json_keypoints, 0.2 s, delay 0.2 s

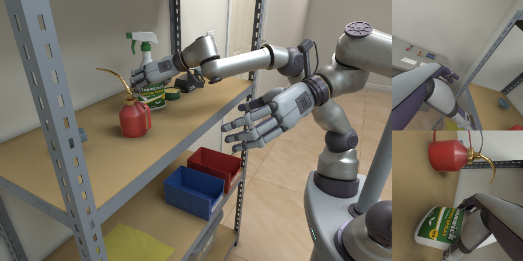R 728 -116 1181, 54 -58 -61, 76 64 6, 96, tips 14 -4 137, 28 108 138, 6 108 138, -16 102 134. L 415 248 1253, 87 -17 -47, -18 -98 2, 106, tips 16 12 135, 28 -114 137, 6 -115 138, -18 -115 134. Camera 416 772 1504, 14 -87 -47, -99 -16 0
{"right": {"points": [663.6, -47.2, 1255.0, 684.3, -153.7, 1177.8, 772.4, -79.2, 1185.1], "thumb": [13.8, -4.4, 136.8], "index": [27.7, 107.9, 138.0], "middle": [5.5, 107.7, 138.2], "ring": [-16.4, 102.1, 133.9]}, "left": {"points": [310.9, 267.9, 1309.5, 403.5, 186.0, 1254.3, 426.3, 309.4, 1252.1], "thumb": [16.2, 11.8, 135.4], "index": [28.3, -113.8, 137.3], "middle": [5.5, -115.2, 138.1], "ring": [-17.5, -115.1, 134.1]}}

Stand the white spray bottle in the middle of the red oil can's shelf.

{"right": {"points": [665.4, -47.3, 1252.2, 684.8, -154.6, 1175.2, 774.1, -79.2, 1181.5], "thumb": [13.8, -5.7, 136.8], "index": [27.7, 109.5, 138.0], "middle": [5.5, 109.2, 138.2], "ring": [-16.4, 103.7, 133.8]}, "left": {"points": [311.0, 268.0, 1309.5, 403.6, 186.0, 1254.2, 426.4, 309.5, 1252.1], "thumb": [16.3, 11.8, 135.5], "index": [28.4, -113.8, 137.3], "middle": [5.5, -115.5, 137.7], "ring": [-17.4, -114.6, 133.9]}}
